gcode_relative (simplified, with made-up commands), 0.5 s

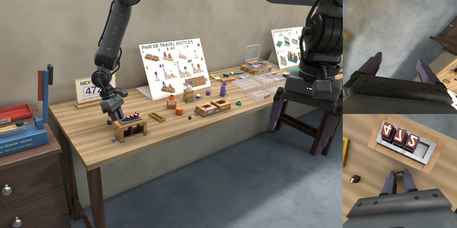R 51 -612 34, 7 36 -93, 98 -19 0, 23. L 459 -60 328, 0 0 -100, -38 -93 0, 94. Base. Camera 990 -262 620, -87 -12 -47, -17 98 5

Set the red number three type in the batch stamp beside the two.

T1 G91 G1 X0.0 Y2.1 Z-3.0 A0.0 B0.0 C0.0 S0.0
